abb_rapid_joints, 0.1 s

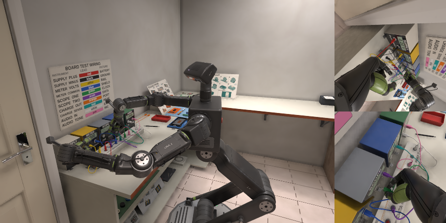R joints 92 3 -85 61 66 -96 167, 628 -2 103, 48 37 -79, -12 -87 -48, 1, tips 16 35 124, 16 57 126, 6 45 62, -10 43 56, -22 42 50. L joints 68 50 -41 50 122 -92 72, 575 318 192, -7 -99 11, -47 13 87, 12, tips 15 -28 124, 15 -66 125, 6 -44 74, -10 -40 66, -21 -39 60. Torso joints 285. Base. Camera -31 1147 665, 22 -92 -32, -97 -22 -2
T_ROB_R: MoveAbsJ [92.2,3.2,-85.0,60.6,66.4,-96.1,166.8], vmax, fine, tool0;
T_ROB_R: g_MoveTo 1.2;
T_ROB_R: Set_thumb [15.6,34.7,124.4];
T_ROB_R: Set_index [15.9,56.9,125.7];
T_ROB_R: Set_middle [6.4,44.8,62.3];
T_ROB_R: Set_ring [-10.3,43.3,55.8];
T_ROB_R: Set_little [-22.3,41.9,50.3];
T_ROB_L: MoveAbsJ [68.4,50.1,-41.0,49.7,121.5,-92.2,72.4], vmax, fine, tool0;
T_ROB_L: g_MoveTo 12.2;
T_ROB_L: Set_thumb [14.6,-27.7,123.8];
T_ROB_L: Set_index [15.2,-66.0,125.1];
T_ROB_L: Set_middle [5.8,-43.8,74.3];
T_ROB_L: Set_ring [-10.0,-40.0,65.7];
T_ROB_L: Set_little [-20.9,-38.6,59.9];
Set_torso [284.8];
Set_base [0.0,0.0,0.0];

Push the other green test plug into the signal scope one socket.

T_ROB_R: MoveAbsJ [92.2,3.2,-85.0,60.7,66.5,-96.1,166.8], vmax, fine, tool0;
T_ROB_R: g_MoveTo 0.3;
T_ROB_R: Set_thumb [17.1,44.7,121.3];
T_ROB_R: Set_index [17.3,47.6,122.4];
T_ROB_R: Set_middle [6.3,44.9,63.2];
T_ROB_R: Set_ring [-10.6,42.7,55.3];
T_ROB_R: Set_little [-21.7,41.9,50.7];
T_ROB_L: g_MoveTo 12.0;
T_ROB_L: Set_thumb [14.6,-27.8,123.8];
T_ROB_L: Set_index [15.4,-66.4,124.9];
T_ROB_L: Set_middle [6.2,-43.9,74.1];
T_ROB_L: Set_little [-20.9,-38.5,59.3];
Set_base [0.1,0.1,0.0];
